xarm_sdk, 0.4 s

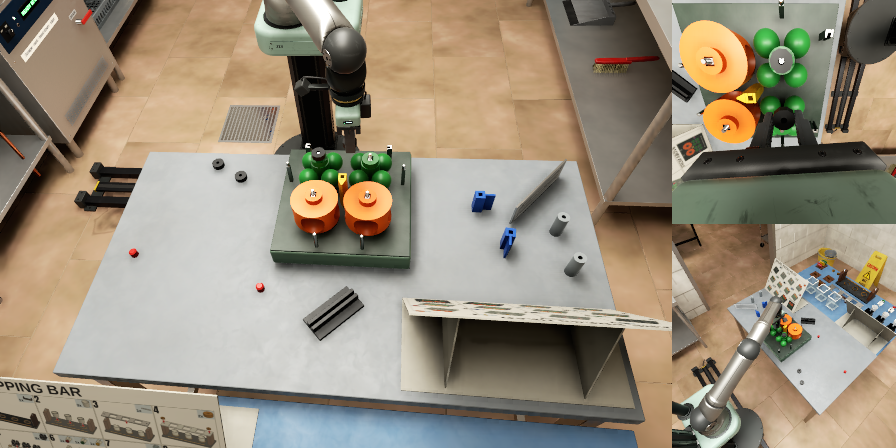R 660 242 196, -1 0 -100, -100 -9 1, 30. Base. Camera 1370 330 912, -56 -11 -82, -10 99 -7
arm.set_servo_cartesian([660.0, 241.8, 196.0, 179.7, -0.1, -85.0])
arm.set_gripper_position(229)
base.move(0.0, 0.0, 0.0)

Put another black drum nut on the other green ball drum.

arm.set_servo_cartesian([663.7, 283.7, 181.6, 179.8, 0.1, -75.2])
arm.set_gripper_position(154)
base.move(0.0, 0.2, 0.0)
